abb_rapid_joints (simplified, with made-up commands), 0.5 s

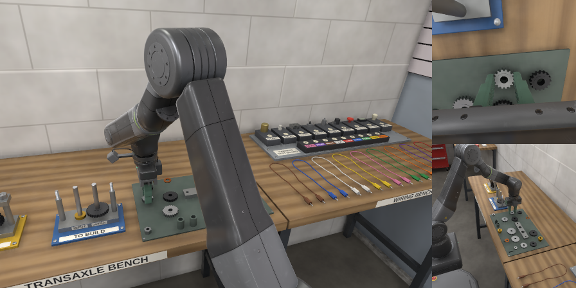R joints -19 43 79 0 58 -70, 588 110 18, 0 0 -100, 100 -3 0, 29. Torso joints 429. Base. Camera -138 215 564, 82 -36 -45, -38 -92 6
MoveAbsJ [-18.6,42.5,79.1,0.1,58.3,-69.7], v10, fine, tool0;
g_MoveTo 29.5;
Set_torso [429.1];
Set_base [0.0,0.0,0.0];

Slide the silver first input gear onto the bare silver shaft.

MoveAbsJ [-19.8,38.5,76.5,0.1,65.0,-68.5], v150, fine, tool0;
g_MoveTo 0.0;
Set_base [-0.1,0.2,0.0];
